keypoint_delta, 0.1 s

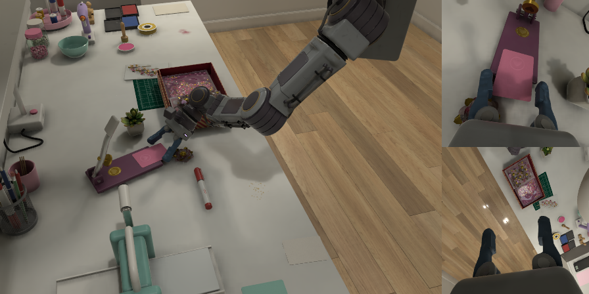R 52 286 1199, -15 98 -16, -99 -15 -3, 72. L -168 750 857, -67 59 -46, -57 -1 82, 72. Base. Camera 775, 0 66 76, 100 0 0

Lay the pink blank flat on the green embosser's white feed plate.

R500500500 L500500500508500489492500512 B500500500
